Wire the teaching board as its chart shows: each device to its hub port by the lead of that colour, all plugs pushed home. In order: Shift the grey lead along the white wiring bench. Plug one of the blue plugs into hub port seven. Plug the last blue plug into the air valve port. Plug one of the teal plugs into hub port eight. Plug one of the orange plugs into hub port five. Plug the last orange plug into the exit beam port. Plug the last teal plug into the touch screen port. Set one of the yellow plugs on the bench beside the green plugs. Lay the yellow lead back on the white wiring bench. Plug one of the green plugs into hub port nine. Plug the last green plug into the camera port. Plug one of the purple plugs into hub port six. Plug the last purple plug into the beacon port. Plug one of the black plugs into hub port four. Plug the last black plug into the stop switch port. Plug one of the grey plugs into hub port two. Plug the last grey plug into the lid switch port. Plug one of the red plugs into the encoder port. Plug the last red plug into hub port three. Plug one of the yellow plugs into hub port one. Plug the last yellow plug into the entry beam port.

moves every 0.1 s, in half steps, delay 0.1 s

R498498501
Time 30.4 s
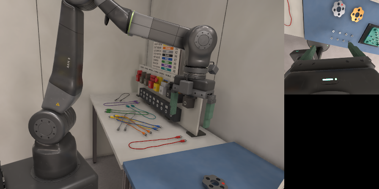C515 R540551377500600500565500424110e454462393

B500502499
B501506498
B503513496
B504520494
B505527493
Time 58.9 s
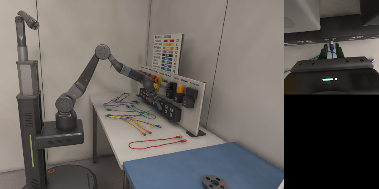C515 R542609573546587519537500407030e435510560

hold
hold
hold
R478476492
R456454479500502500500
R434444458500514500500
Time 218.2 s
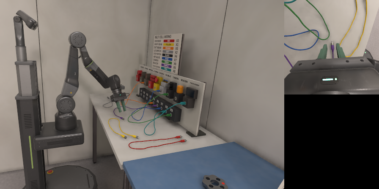C515 R475613550535587464428500431030e396494555

R500548500
R498538499
R498524499501500498470
R498512499
hold
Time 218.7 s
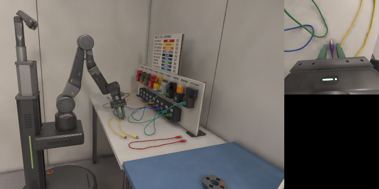C515 R475625550534587463427500432030e407498560

hold
hold
hold
hold
hold
R501468498
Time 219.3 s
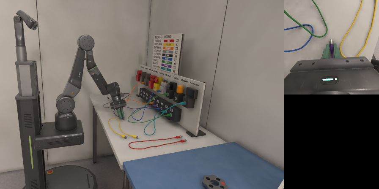C515 R475625550534587463427500432012e407498560

R503434493
R510410476
R519396458
R529392439499498502500
R536396424497492501500
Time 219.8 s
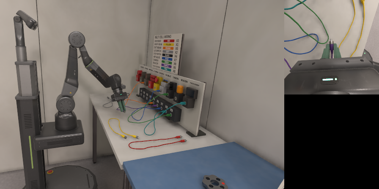C515 R478604544534587464428500431012e389493550

R538400418498480499500
R538406423498466499500
R546426441498460499500
R559450462498460499500
R586470481498452499500
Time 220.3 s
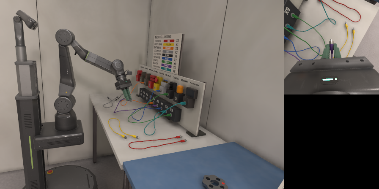C515 R488581526541587473445500416012e381492546

R612482496498444499500
R624488503498438499500
R626490504500436500500
R627492507501438498500
R625496512501442498500
